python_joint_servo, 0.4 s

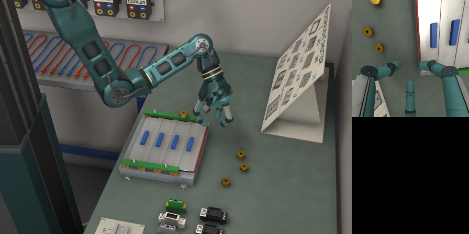R joints -30 10 98 -39 -96 -111, 432 128 97, -1 0 -100, -68 73 1, 43, tips 0 -30 152, 26 15 153, -26 15 153. Torso joints 829. Base. Camera 419 -914 1022, -8 75 -66, 100 7 -4
arm.servo_j([-0.529, 0.172, 1.705, -0.673, -1.670, -1.939])
arm.gripper.move(0.043)
arm.move_thumb(0.000, -0.030, 0.152)
arm.move_index(0.026, 0.015, 0.153)
arm.move_middle(-0.026, 0.015, 0.153)
torso.move(0.829)
base.move(0.000, 0.000, 0.000)

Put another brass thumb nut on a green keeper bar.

arm.servo_j([-0.331, 0.268, 1.531, -0.595, -1.424, -2.122])
arm.move_index(0.026, 0.015, 0.152)
arm.move_middle(-0.026, 0.015, 0.152)
